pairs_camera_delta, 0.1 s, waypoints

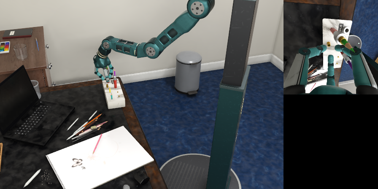R -207 -97 2010, 16 80 58, 96 1 -28, 27, tips 0 -22 152, 19 11 152, -19 11 152. Base. Camera 1145, -1 -83 -56

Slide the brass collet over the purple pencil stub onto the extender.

position x=+0 y=+0 z=+0 rotation rx=+0.4 ry=+0.0 rz=+0.3 grip=-1 thumb thumb_x=+0 thumb_y=+0 thumb_z=+0 index index_x=+0 index_y=+0 index_z=+0 middle middle_x=+0 middle_y=+0 middle_z=+0 | base forward=+0 left=+0 turn_left=+0.0
